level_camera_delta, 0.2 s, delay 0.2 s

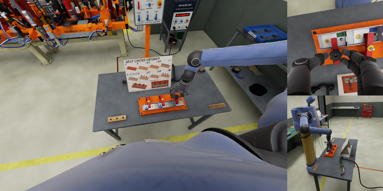R 279 743 456, -1 100 0, -100 -1 6, 37, tips 0 -30 176, 15 29 178, -15 29 178. Base. Head -8 58. Camera 845, 0 85 53, 100 0 0

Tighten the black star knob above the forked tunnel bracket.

R499501501500411500499t500500500i500500500m500500500
